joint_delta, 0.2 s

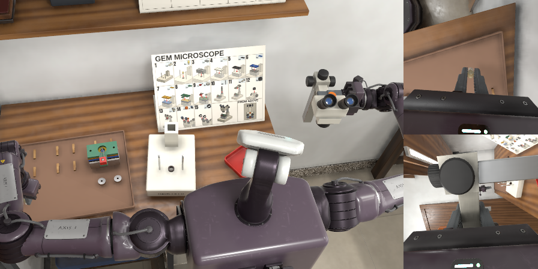R joints 40 80 -36 80 -63 80 120, 482 -346 346, 15 99 0, 0 0 -100, 30. L joints 106 86 -120 79 -72 0 -116, 406 600 93, 7 7 -100, 32 94 9, 12. Torso joints 829. Base. Camera -357 224 1404, 58 -14 -81, -17 -98 4

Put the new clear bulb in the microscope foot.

R494499513501494498501470 L511566529682521369519497 B500500500
